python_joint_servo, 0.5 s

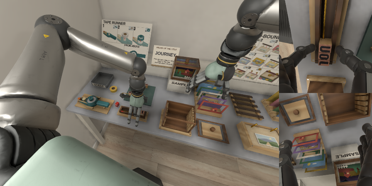R joints 121 20 -108 90 -84 29 67, 551 -104 258, 0 0 -100, 0 100 0, 126, tips 0 -75 145, 23 74 147, 0 74 147, -23 74 147. L joints 109 37 -123 117 -65 6 -5, 451 192 54, -3 0 -100, 99 15 -3, 36, tips 0 28 145, 23 -90 139, 0 -26 146, -23 -93 137. Torso joints 691. Base. Camera 128 33 615, 61 27 -75, 41 -91 0
right.servo_j([2.119, 0.355, -1.887, 1.575, -1.462, 0.508, 1.165])
right.gripper.move(0.126)
right.move_thumb(0.000, -0.075, 0.145)
right.move_index(0.023, 0.074, 0.147)
right.move_middle(0.000, 0.074, 0.147)
right.move_ring(-0.023, 0.074, 0.147)
left.servo_j([1.904, 0.652, -2.149, 2.048, -1.135, 0.097, -0.085])
left.gripper.move(0.036)
left.move_thumb(0.000, 0.028, 0.145)
left.move_index(0.023, -0.090, 0.139)
left.move_middle(0.000, -0.026, 0.146)
left.move_ring(-0.023, -0.093, 0.137)
torso.move(0.691)
base.move(0.000, 0.000, 0.000)

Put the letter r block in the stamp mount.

right.servo_j([2.118, 0.355, -1.887, 1.574, -1.462, 0.508, 1.166])
left.servo_j([1.961, 0.701, -2.166, 1.909, -1.176, 0.201, -0.179])
left.move_thumb(0.000, 0.027, 0.145)
left.move_index(0.023, -0.102, 0.129)
left.move_ring(-0.023, -0.102, 0.130)
